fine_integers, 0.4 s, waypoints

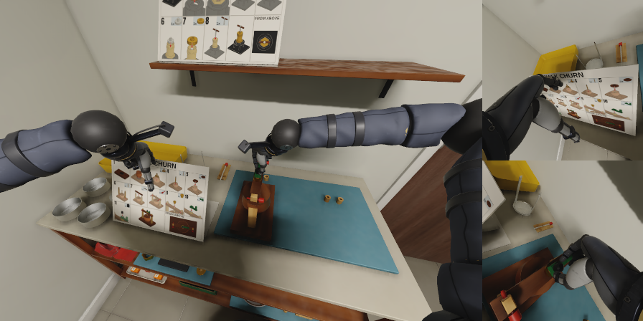R 556 -142 259, 0 0 -100, 99 16 0, 12, tips 15 28 124, 15 66 125, 6 43 74, -10 40 66, -22 39 60. L 521 201 316, 0 0 -100, -96 -26 0, 96, tips 15 13 123, 24 -106 124, 6 -106 125, -10 -40 66, -21 -39 59. Base. Camera 135 -13 648, 77 -12 -63, -15 -99 0
55592,-14230,25866,20339,23878,-8,1170,1528,2799,12408,1534,6598,12517,629,4338,7413,-964,4027,6573,-2155,3912,5958,52128,20051,31620,24951,-19025,33,9600,1481,1268,12284,2388,-10609,12397,646,-10623,12534,-993,-4023,6602,-2141,-3868,5939,0,0,0

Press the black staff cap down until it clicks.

55599,-14236,25875,20345,23875,-7,435,1528,3199,12408,1538,6087,12516,588,4353,7344,-964,4030,6571,-2106,3910,5897,52129,20044,31614,24950,-19026,32,9600,1487,1265,12283,2377,-10544,12386,640,-10641,12532,-978,-4038,6652,-2117,-3859,5932,-5,0,0
